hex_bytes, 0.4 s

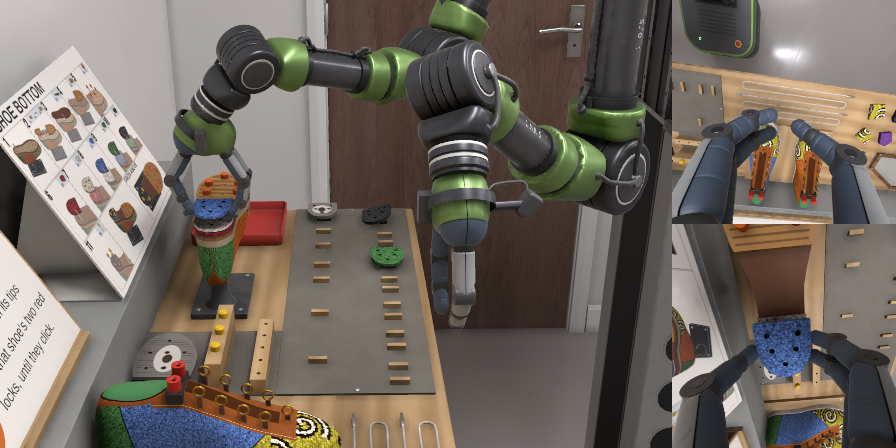R -196 524 1233, 1 100 3, 100 -1 -1, 53, tips 0 -36 145, 12 35 147, -12 34 147. L 119 470 820, 0 100 0, 4 0 -100, 15, tips 0 17 146, 12 -16 146, -12 -16 146. Base. Camera 710, -1 41 91, 100 1 0

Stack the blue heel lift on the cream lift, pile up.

80480280B800800800B2D800800800800800800800800800800800800800800800E04800800800800800800800800800800800800
